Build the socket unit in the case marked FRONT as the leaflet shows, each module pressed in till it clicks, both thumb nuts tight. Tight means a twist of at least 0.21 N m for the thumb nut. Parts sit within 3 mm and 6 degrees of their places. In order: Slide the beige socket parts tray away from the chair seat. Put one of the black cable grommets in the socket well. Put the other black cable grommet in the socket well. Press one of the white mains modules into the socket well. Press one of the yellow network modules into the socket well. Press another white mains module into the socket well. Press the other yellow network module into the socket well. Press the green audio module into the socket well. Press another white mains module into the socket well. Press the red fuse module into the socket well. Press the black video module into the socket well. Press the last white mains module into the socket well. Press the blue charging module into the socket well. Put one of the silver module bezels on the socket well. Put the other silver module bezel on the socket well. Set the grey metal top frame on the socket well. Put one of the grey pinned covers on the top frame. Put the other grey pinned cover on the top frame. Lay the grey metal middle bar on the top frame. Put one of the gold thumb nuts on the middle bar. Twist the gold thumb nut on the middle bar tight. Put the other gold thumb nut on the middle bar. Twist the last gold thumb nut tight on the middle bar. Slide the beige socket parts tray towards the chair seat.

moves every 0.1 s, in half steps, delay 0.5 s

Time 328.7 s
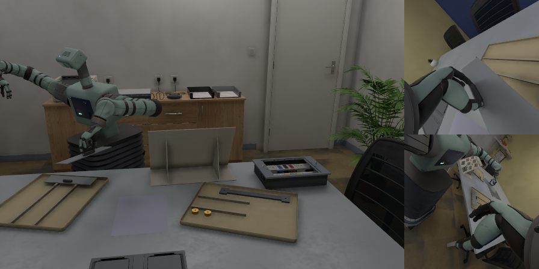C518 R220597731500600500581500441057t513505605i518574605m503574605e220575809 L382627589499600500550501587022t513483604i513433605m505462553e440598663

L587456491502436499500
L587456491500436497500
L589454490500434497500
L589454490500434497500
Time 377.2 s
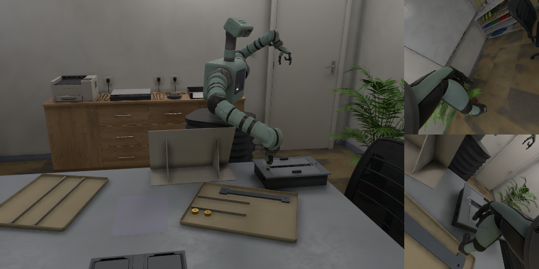C518 R573651593500600500528500596022t513515590i514563591m505536563e516582612 L641562826500600500408500539034t512493605i512428605m505463562e569555873

R530518569
R529520568
R528520563
R522522550
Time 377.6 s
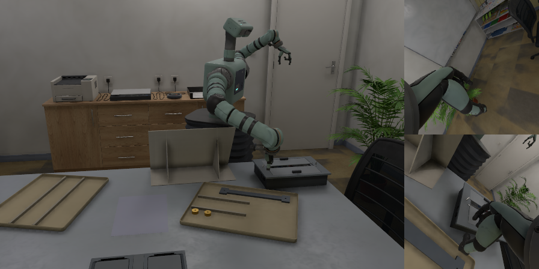C518 R575652597500600500528500596022t513515590i514563591m505536563e516583612 L641562826500600500408500539034t512493605i512428605m505463562e569555873

R514524535
R507526518
R501524504
R497518500
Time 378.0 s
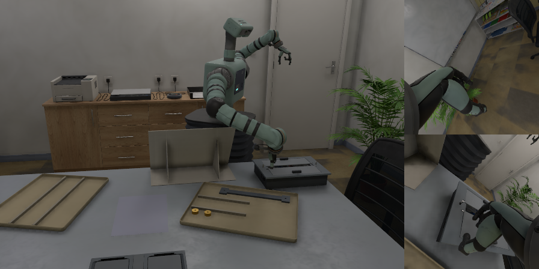C518 R582657612500600500528500596022t513515590i514563591m505536563e515587613 L641562826500600500408500539034t512493605i512428605m505463562e569555873

R497512500
R499508498
R499504498
R499502498
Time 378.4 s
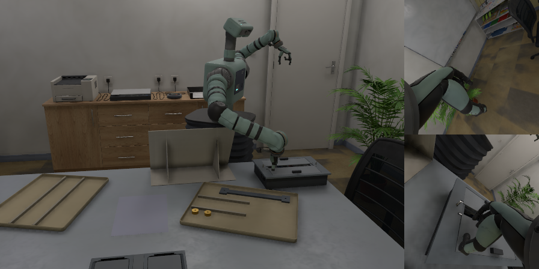C518 R585663619500600500528500596022t513515590i514563591m505536563e517591614 L641562826500600500408500539034t512493605i512428605m505463562e569555873

R499504496
hold
R499504493i499501502
hold
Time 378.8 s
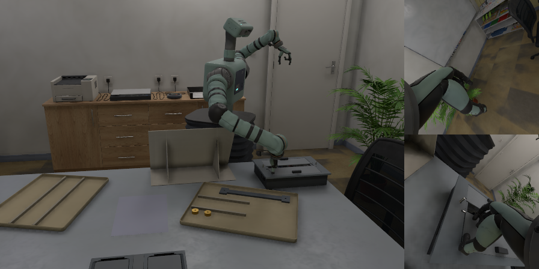C518 R585666618500600501528499596022t513515590i514563591m505536563e518593615 L641562826500600500408500539034t512493605i512428605m505463562e569555873

hold
hold
R499502498
R498502501i499501503
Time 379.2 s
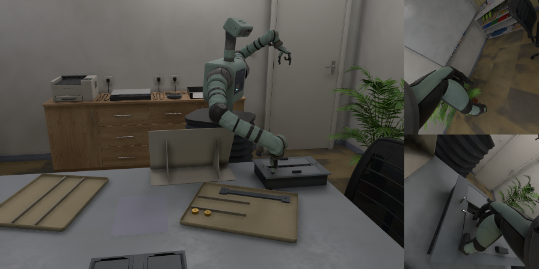C518 R585667618500600501528499596022t513515590i514563590m505536563e518594615 L641562826500600500408500539034t512493605i512428605m505463562e569555873

R498502501
R497502503
hold
R497504503i499503502
Ri500501500
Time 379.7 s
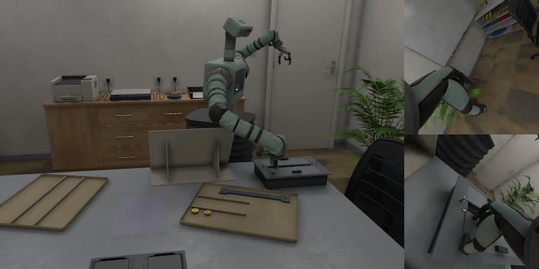C518 R585666618501600501528499596022t513515590i514563591m505536563e519594615 L641562826500600500408500539034t512493605i512428605m505463562e569555873

hold
Ri500502500
hold
R498494501
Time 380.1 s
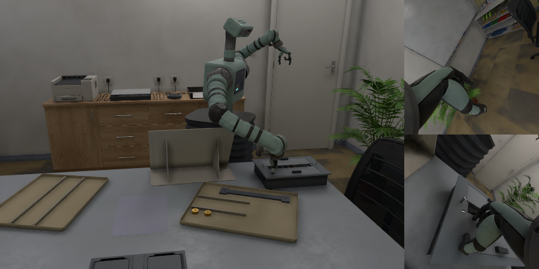C518 R585667618500600501528499596022t513515590i513563592m505536563e518594615 L641562826500600500408500539034t512493605i512428605m505463562e569555873

R498472501
R493450495
R473448471i500499499
R450460445
R437480430
R431496422
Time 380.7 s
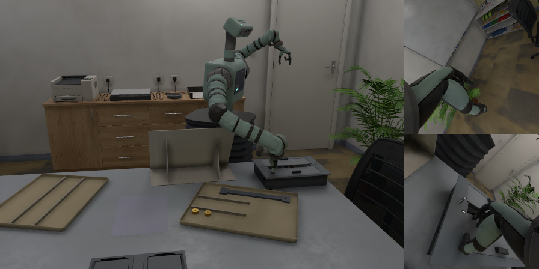C518 R585666619500600500528499596023t513515590i513565592m505536563e518594615 L641562826500600500408500539034t512493605i512428605m505463562e569555873

R431502422
R435504424
R443504436
R456500451
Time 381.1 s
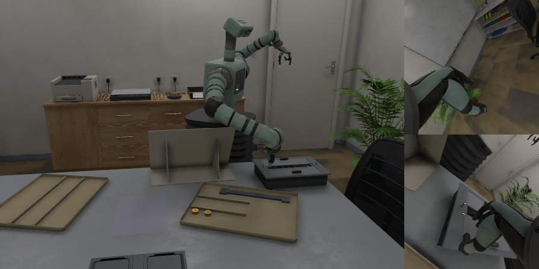C518 R577657610501600500528500596023t513515590i513564591m505536563e513586613 L641562826500600500408500539034t512493605i512428605m505463562e569555873

R475498474
hold
hold
hold
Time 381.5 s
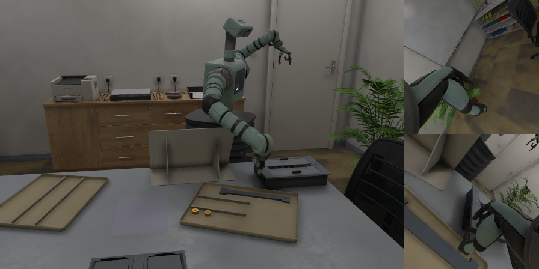C518 R563658593501600501528499596023t513515590i513564591m505536563e510583613 L641562826500600500408500539034t512493605i512428605m505463562e569555873

hold
R498530501
R498560504
R498570504
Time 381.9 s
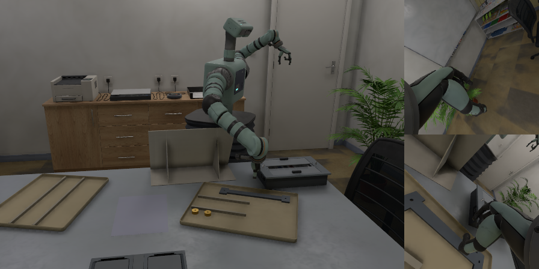C518 R558658589501600501528499596023t513515590i513564591m505536563e511583612 L641562826500600500408500539034t512493605i512428605m505463562e569555873

R500568503
R500560503
R498548501
R498538501
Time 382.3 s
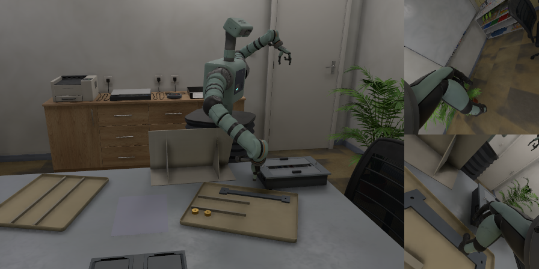C518 R558663589501600501528499596023t513515590i513564591m505536563e512585613 L641562826500600500408500539034t512493605i512428605m505463562e569555873

R498530501
R498518501
hold
hold
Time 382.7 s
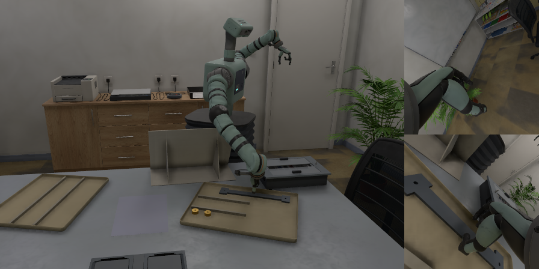C518 R558678589501600501528499596023t513515590i513564591m505536563e519595615 L641562826500600500408500539034t512493605i512428605m505463562e569555873

hold
R500498500t500504500i500496500
R500500500
Ri500495500
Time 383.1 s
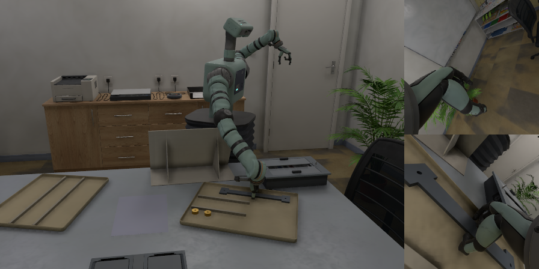C518 R558683589500600501528499596022t513515590i514563591m505536563e524601618 L641562826500600500408500539034t512493605i512428605m505463562e569555873

Rt501503500i501495500
hold
Rt500498500i500500501
Rt500502499i500497499m500500498
Rt500507498i501493497m500500497
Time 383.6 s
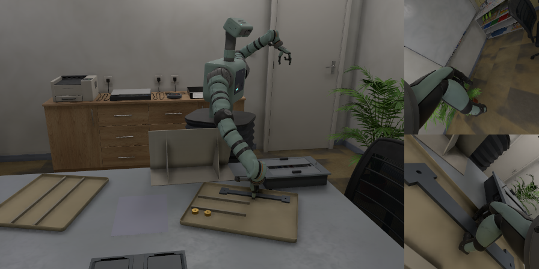C518 R558684589501600501528499596019t513517590i514561591m505536563e525601618 L641562826500600500408500539034t512493605i512428605m505463562e569555873

Rt501510497i502490496
R497494500500502500500m500500497
R497468500t501510497i502489496m500500497
R500434500500500500500
R498400501i501489496m500500497
R504382507e445428481
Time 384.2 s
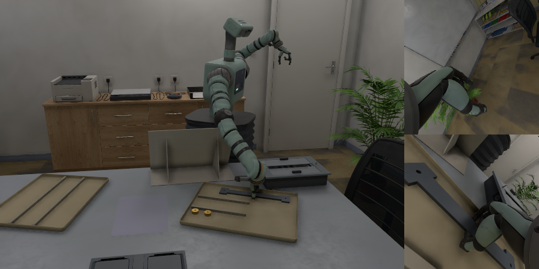C518 R558684589500600500528499596015t514520590i514558591m505537561e525601618 L641562826500600500408500539034t512493605i512428605m505463562e569555873

R527394529502494499500
R553418552502486499500m500500498
R575454570503480500500
R589482579503478500500
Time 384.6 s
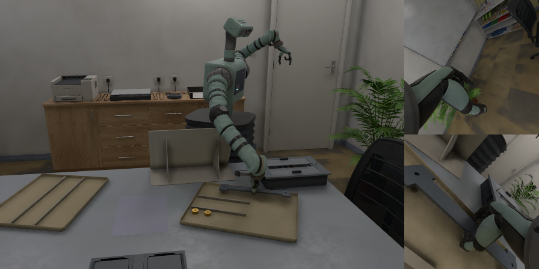C518 R558675589500600500529500596015t514520591i515558591m505537558e519596616 L641562825500600500408500539034t512493605i512428605m505463562e569555873

R593494584502478499500t500511496m500501498
R590496584500478500500
R590494584500478500500
R590494584502478499500
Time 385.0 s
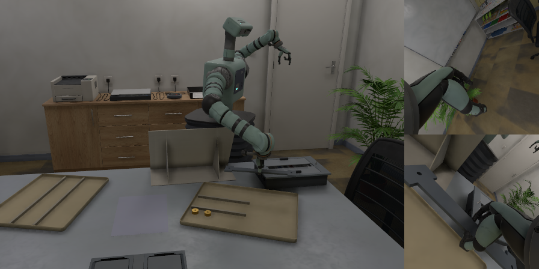C518 R566655597500600499522501598015t514520591i514558591m505537555e511583613 L641562826500600500408500539034t512493605i512428605m505463562e569555873

R588494585502478499500
R584500580499478498500
R561518559499484498500
R534532534
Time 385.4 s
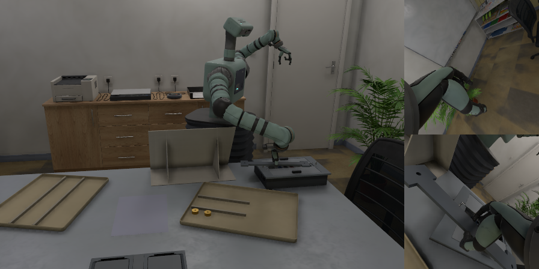C518 R587655614500600500505500600015t514520591i514558591m505538553e522587613 L641562826500600500408500539034t512493605i512428605m505463562e569555873

R512524514502498499500
R500506503
hold
hold
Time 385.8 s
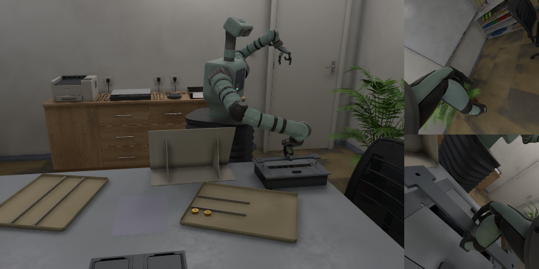C518 R606656632500600500488500599015t514520591i514558591m505538553e541592617 L641562826500600500408500539034t512493605i512428605m505463562e569555873

hold
R500500500498502504500
R500502500497502505500
R498502501498500504500
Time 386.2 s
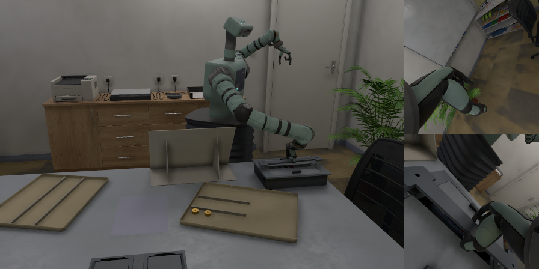C518 R609661635500600501486499599015t514520591i514558591m505538553e547595620 L641562826500600500408500539034t512493605i512428605m505463562e569555873

R497502500
R497500500
R497500503
hold
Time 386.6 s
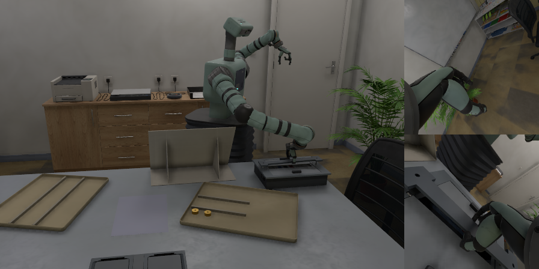C518 R609661635498600500487500599015t514520591i514558591m505538553e548595620 L641562826500600500408500539034t512493605i512428605m505463562e569555873

R500498500
R500500500
R497504500
R497506500
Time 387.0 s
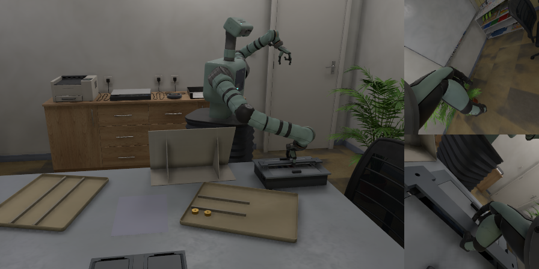C518 R609662635497600500487500599015t514520591i514558591m505538553e549596621 L641562826500600500408500539034t512493605i512428605m505463562e569555873

R497506500
R498504501
R498508501
R497496500
